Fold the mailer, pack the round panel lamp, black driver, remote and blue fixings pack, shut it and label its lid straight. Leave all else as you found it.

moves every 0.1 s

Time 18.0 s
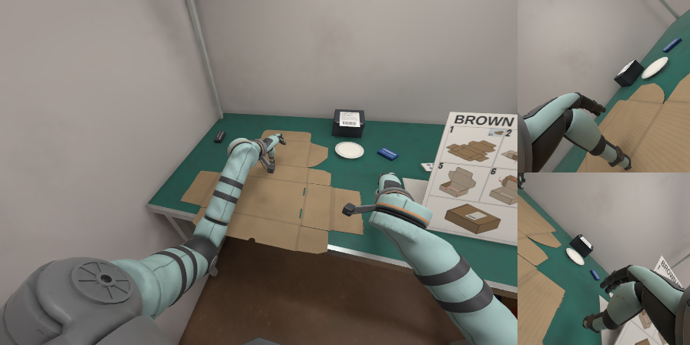C544 R568612327518592536540460582052t513507605i518571606m504572605e584608231 L507618385526589537448545427078t513507604i518418606m503415606e451619294 E534535

R478483471488476505500e517493495 L507495460490521509500
R475488471488475504500e514493496 L503496465491522509500
R468491472491474502500 L499497470491522509500
R459493475499476501500 L493497475492522510500
R452497477508479501500 L487497479493522510500
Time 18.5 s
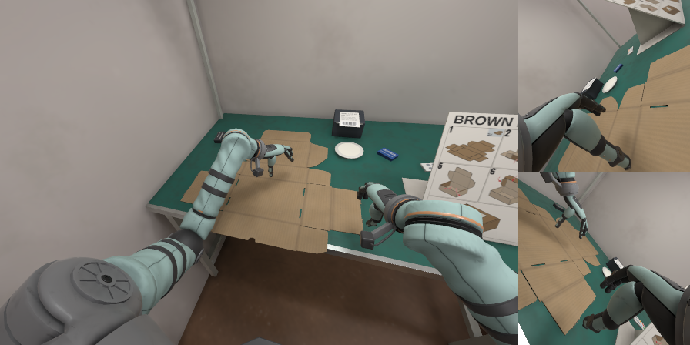C544 R551606312500596526500474596052t513507605i518572606m504572605e590607227 L507617367519597513417523449078t513507604i518418606m503415606e442615300 E534535

R449501481515483502500 L481497485494522510500
R448503485520486503500 L476498490495522511500e485481516
R448505487523488505500 L470500496496522511500e486481515
R448508489525489506500 L467501501497520510500
R450514491525490507500 L478500501498512506500
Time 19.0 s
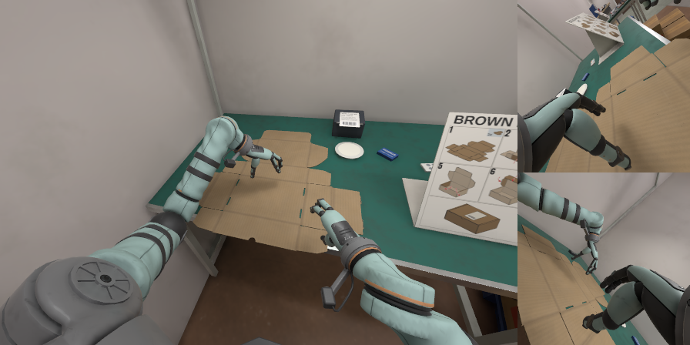C544 R522608306485580558480440577052t513507605i518572606m504572605e582619216 L493618363502600501401502485078t513507604i518418606m503415606e433605307 E534535

R456518492523492507500
R473513494515495505500 L499498499500501501500
R490505496
hold
hold
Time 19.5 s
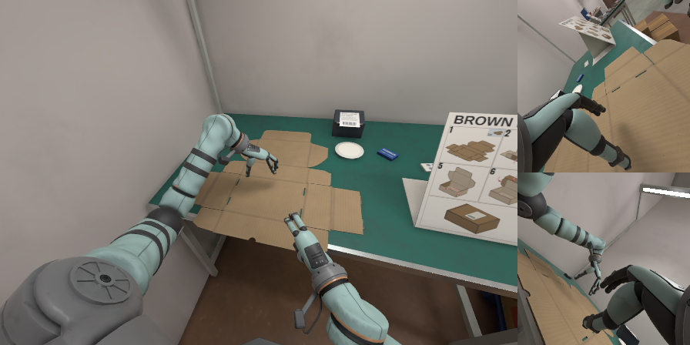C544 R510613305475564573479423561052t513507605i518572606m504572605e573626207 L491618363500600500401500489078t513507604i518418606m504415606e432604308 E534535

hold
hold
R498517500 L501517498
R495536501 L501534498
R493543501 L501532498
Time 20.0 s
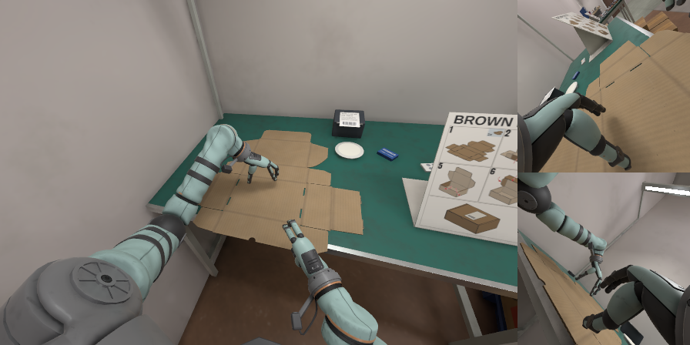C544 R508624305475564573479423561052t513507605i518572606m504572605e570628203 L491628363500600500401500489078t513507604i518418606m504415606e433608305 E534535

R494539501 L500523498
R497524500 L500517498e507509493
R499507499 L500513499
L500507499
Li500496498
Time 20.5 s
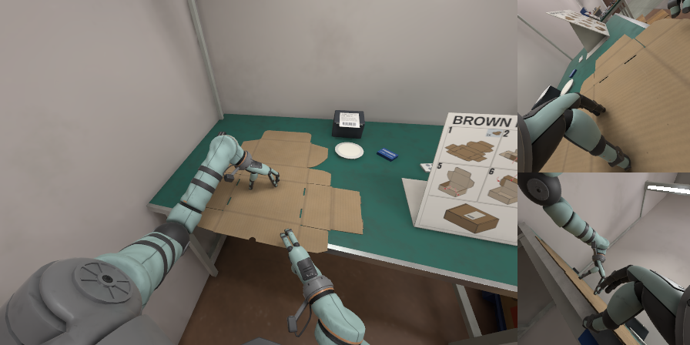C544 R507633306475564573479423560052t513507605i518572606m504572605e564631200 L492634364502600501401502489078t513507604i517418606m503415605e435612303 E534535

Li500495498
hold
L500506499t500499500i501494497m500499501
Li501494497
Li501494496
R501499501
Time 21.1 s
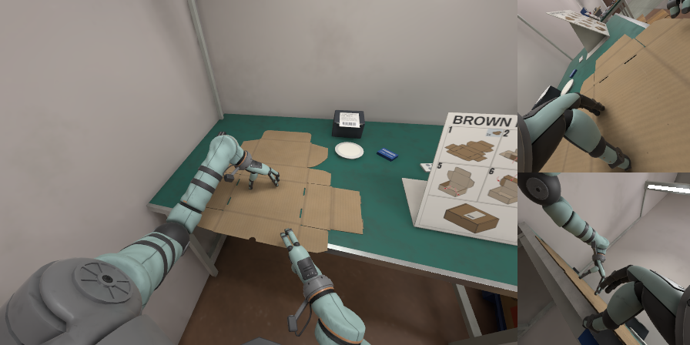C544 R507633306475564573479423561052t513507605i518572606m504572605e564631200 L492634364502600501401502489080t513507604i518414605m503415604e435612303 E534535

Li500497498
Lt500498501i500500501m500499502
Li499502502
hold
R499499507 Li500502501m500498502
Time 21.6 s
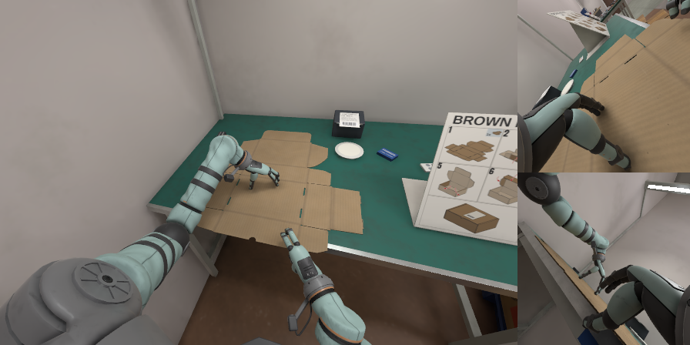C544 R507633307475564573479423561052t513507605i518572606m504572605e564631200 L492634364502600501401502489080t512507604i518414605m503415605e435612303 E534535

R497500520
R497496521e501494523
R498486511e509494518 Lm500498501
R500481503498500499500e513493515 L501506499
R501484503494500498500e515491519
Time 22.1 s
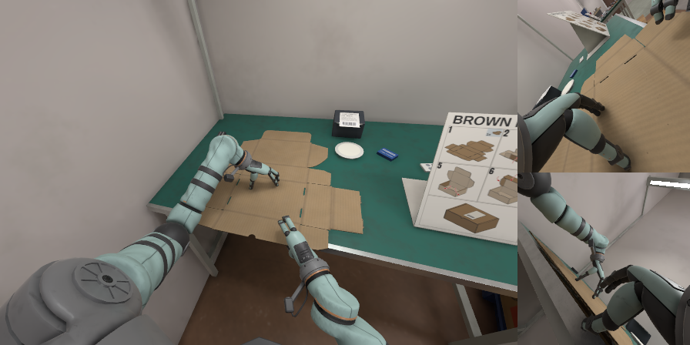C544 R506628314476566571479425563055t513504605i518572606m504572605e566628210 L492633364502600501401502489079t512507604i518414605m503416605e435612303 E534535

R500485507489500496500t499503500 Lt501498500
R500483510484500494500t499504500 Lm500497501
R501482514479500493500t498506500
R501482518476499492500t498507500 Lt501497501m500496501
R502483522475499491500t497508500
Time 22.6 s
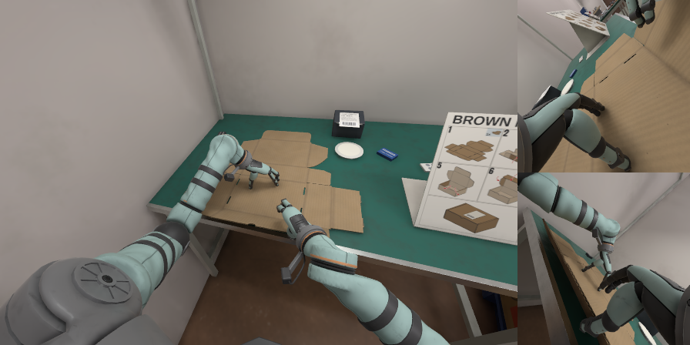C544 R507621320485589544471454584057t514502604i518572606m504572605e572617230 L492633364502600501401502489080t512507604i518414605m503416606e435612303 E534535

R502486525474499491500t497509500e498453555 Lt501497501m500496500
R503489527474499491500t498509500e496445554 Lt501497501
R505492529474500491500t499509500
R505495528479500493500e480455536 L500506499m500496501
R506497526488500496500t499508500e487463524
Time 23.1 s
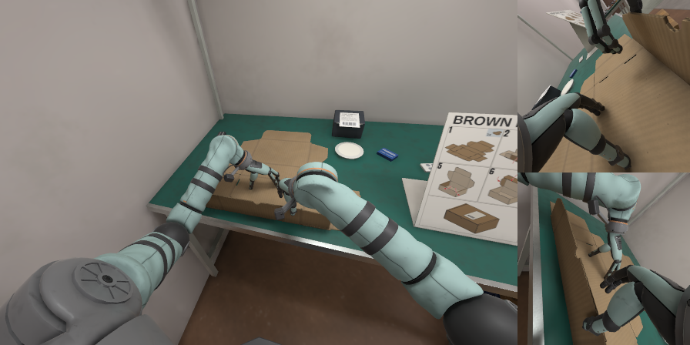C544 R509619333499600502467498594054t512505604i518572606m504572605e567591254 L492633364502600501401502489079t513506605i518414605m504415605e435612303 E534535

R507500524e493471516 Lm500496501
R508503524499500499500t500509500e494477512
R508508523e491482510
R507512521t499508500e489485508
R506514518e488488506
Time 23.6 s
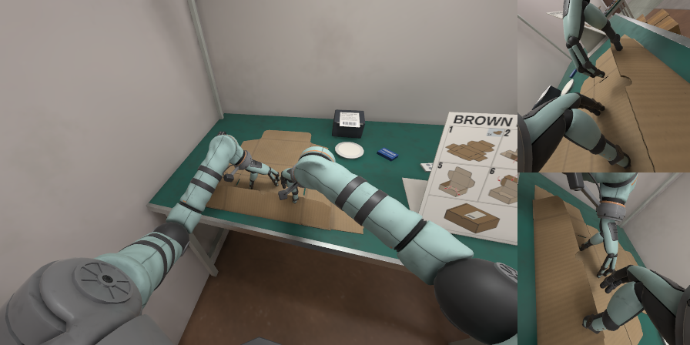C544 R513623345500600499467501595053t514506604i518572606m504572605e562579261 L492633364502600501401502489079t513506605i518414605m504414605e435612303 E534535

R505516514e487492504 Lt501499500
R505515510t497510500e489496502
R505513506t495514501
Rt493516500
Rt493517500 Lt502500500
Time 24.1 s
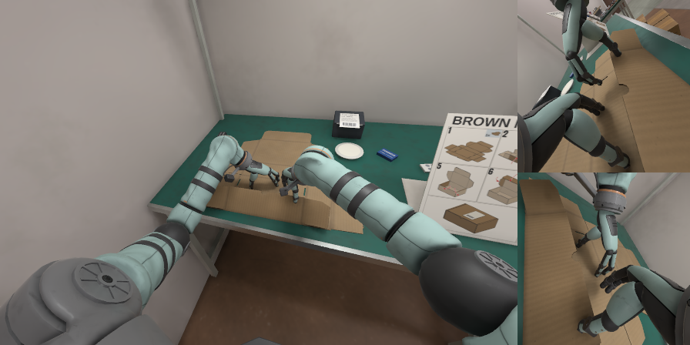C544 R514625349501600498468502595059t516500604i518572606m504572605e557575264 L492634364502600501401502489079t512505604i518414605m503414605e436612304 E534535

Rt492519500 Lm501498501
R501501496503499501500t491511501i500508500m500508500e516503498
R498488484t490505502i500513500m500513500e532496497 Lm502498501
R494480471t491501502i500512500e538495495 Lt502499500
R491481461t494497500e534497493
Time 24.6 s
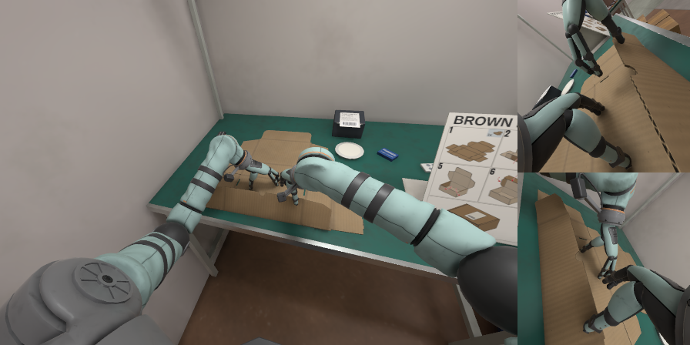C544 R511619339500600500468500595068t508504606i518585606m503584605e566573262 L492633364502600501401502489079t514507604i518414605m505415605e435612302 E534535

R491478461t497495499
R494468469t500494499m500501500 Lt500496500m500497500
R505469471499499503500t502494499
R519483467498497506500t505494499e537506483 Lt500496501m500497501
R529496463498496507500t505496500e543517475 Lt500496501
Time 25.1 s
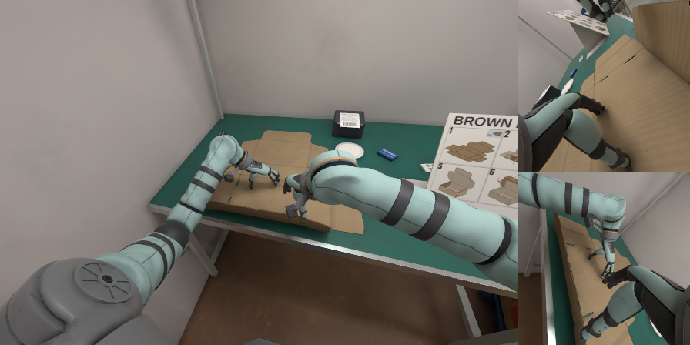C544 R515608321495600500465498594077t510495605i518584606m503585605e583571257 L492634364502600501401502489079t513506604i518414605m504414605e435612302 E534535

R532502462499496508500t504497500 Lm499498501
R533504462499496508500
R533504463498496508500
R529509466498497507500
R524518472499497506500 Lm500498501
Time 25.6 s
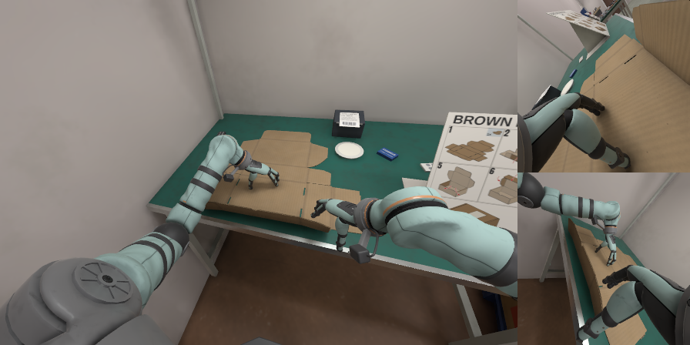C544 R530611303481598499460493591079t513493604i518584606m503585605e604579238 L491633363502600501401502489079t513506604i518414605m503415605e435612303 E534535

R516527480499498504500
R507534491
R502529497
R500514499
hold
